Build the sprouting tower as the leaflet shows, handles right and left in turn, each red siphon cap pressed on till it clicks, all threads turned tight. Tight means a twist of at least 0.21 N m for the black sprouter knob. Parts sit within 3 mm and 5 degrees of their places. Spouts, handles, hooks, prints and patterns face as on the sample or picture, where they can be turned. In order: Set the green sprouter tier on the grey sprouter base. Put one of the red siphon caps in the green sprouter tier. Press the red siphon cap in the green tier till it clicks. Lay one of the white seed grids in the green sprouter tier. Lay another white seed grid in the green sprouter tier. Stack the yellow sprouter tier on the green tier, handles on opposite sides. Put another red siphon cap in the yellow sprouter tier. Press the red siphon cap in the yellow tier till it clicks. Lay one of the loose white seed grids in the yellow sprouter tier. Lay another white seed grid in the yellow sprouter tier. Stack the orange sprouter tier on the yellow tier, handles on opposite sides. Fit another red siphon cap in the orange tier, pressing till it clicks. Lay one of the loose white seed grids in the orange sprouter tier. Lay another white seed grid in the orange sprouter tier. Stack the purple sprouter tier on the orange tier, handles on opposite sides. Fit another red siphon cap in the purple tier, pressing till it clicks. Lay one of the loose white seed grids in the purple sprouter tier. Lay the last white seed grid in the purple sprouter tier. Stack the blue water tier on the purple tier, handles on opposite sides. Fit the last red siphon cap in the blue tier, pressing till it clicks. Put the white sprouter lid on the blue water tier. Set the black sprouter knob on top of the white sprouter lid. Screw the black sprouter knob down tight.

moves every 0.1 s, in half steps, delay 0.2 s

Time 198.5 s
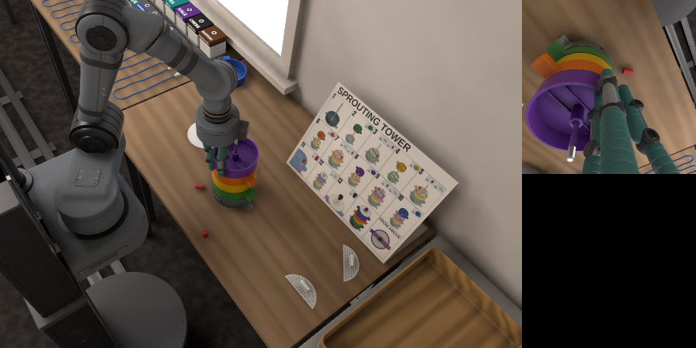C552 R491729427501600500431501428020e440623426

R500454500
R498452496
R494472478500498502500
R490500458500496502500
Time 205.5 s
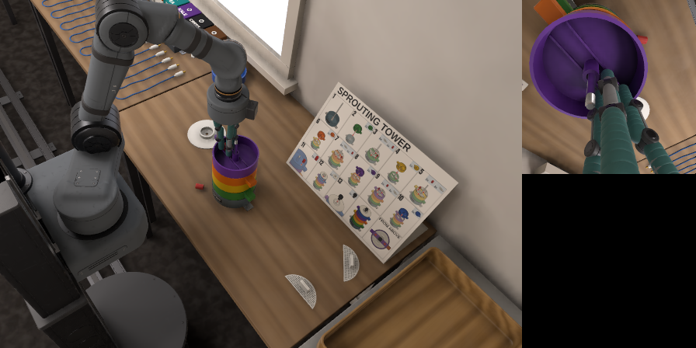C552 R496729445500600501427501432019e446625432

hold
R500512500
R500502500
R500496500
R500492500
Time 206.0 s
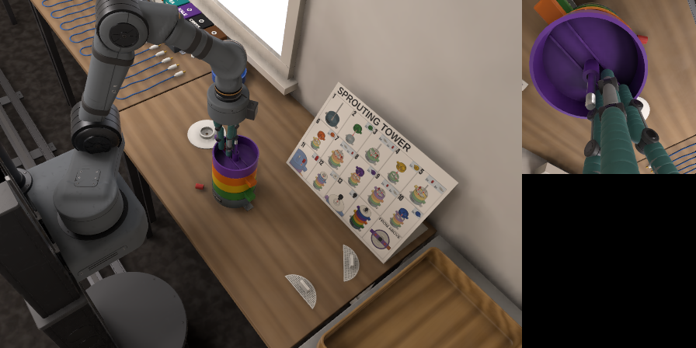C552 R496729445500600501427501432019e446625432

hold
hold
hold
R500504500
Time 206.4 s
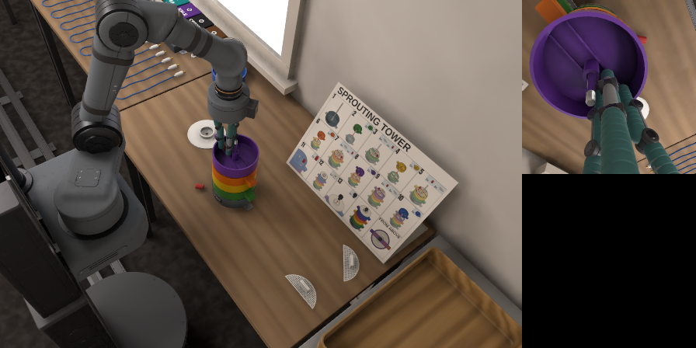C552 R496728445500600500427500431019e446625432

R500506498
R498506500
R500502500
hold
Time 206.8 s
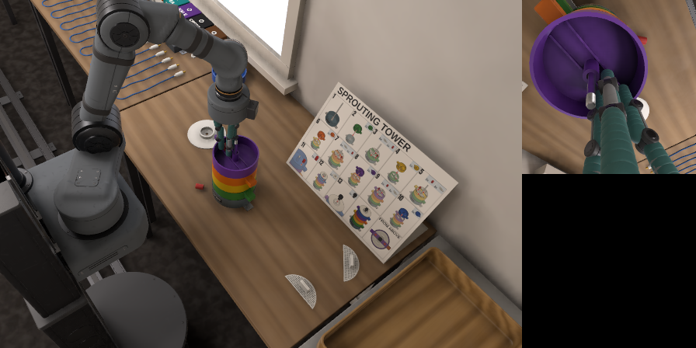C552 R496729445500600500427500431019e446625432

hold
R500502500500500500510
R500502500500500500503
hold
hold
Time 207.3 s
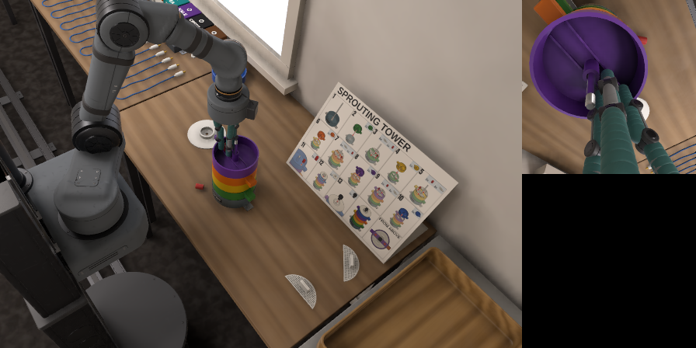C552 R496729445500600500427500431020e446625432

R500498498500506500500
R500498492500512500500
R500494492500512500500
R500488496
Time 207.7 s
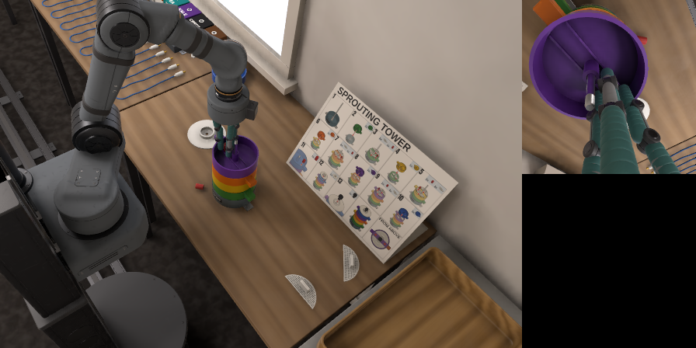C552 R496729445500600500426500433022e446625432

R500480498500502500500
R500470500
R500460500
R500452500
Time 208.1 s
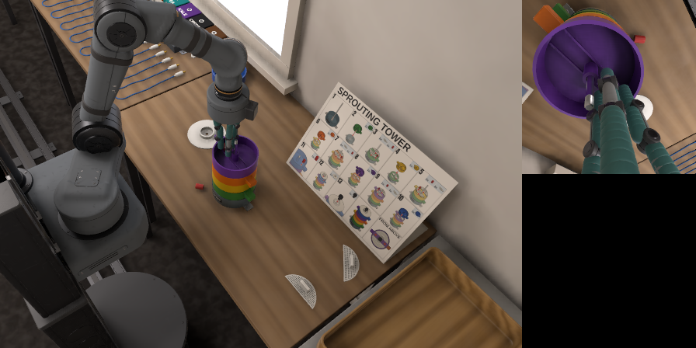C552 R496727444500600500422500437022e445625431

R506444492
R516440474
R532444452
R546456432
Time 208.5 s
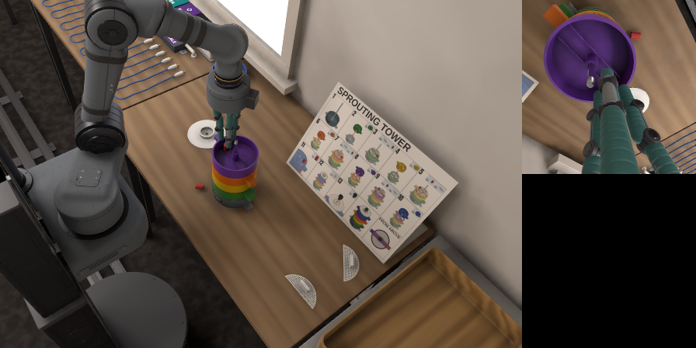C552 R496716443500600500423501437022e441623430

R554476418500502502500
R556502414
R556526414
R554540418e560518476
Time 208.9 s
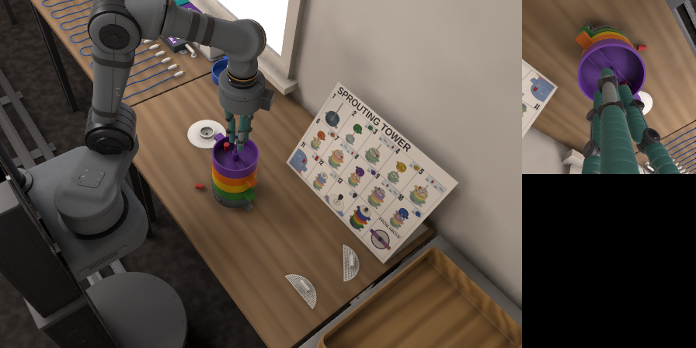C552 R505707430500600501422501437022e447622426

R552548420
R548554424498502498500
R548558426
R548562428
